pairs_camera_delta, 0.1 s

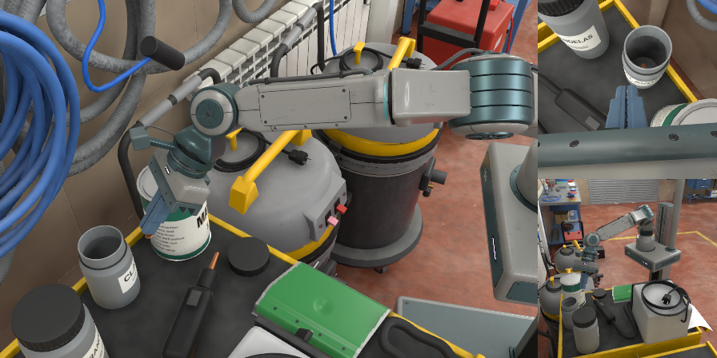R -186 71 856, -53 75 39, -44 -64 63, 1. Camera 1760, 0 -71 -71

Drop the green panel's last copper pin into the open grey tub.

position x=-50 y=+0 z=+11 rotation rx=+0.0 ry=+1.4 rz=+2.1 grip=-1
